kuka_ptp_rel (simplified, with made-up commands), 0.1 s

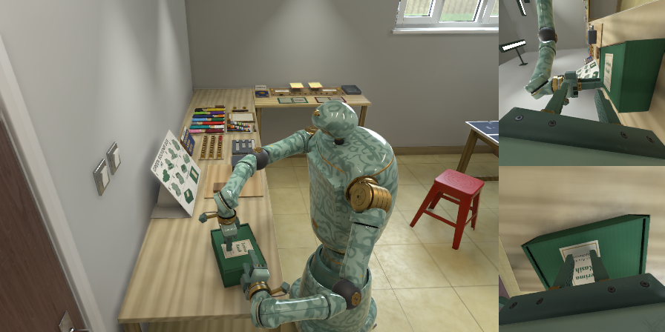R joints 100 -15 -94 44 124 -106 89, 554 98 104, 0 -2 -100, 7 -100 2, 30. L joints 35 31 2 80 160 -119 -140, 505 246 160, 1 -100 -1, 29 1 -96, 50. Torso joints 258. Base. Camera 680 1027 990, -19 -84 -50, -98 22 0

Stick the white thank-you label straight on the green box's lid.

R: PTP_REL {A1 -0.63, A2 -0.37, A3 -0.14, A4 -0.56, A5 -0.67, A6 0.53, A7 -0.40}
L: PTP_REL {A1 -0.02, A2 0.04, A3 0.01, A4 -0.05, A5 0.09, A6 -0.05, A7 -0.02}
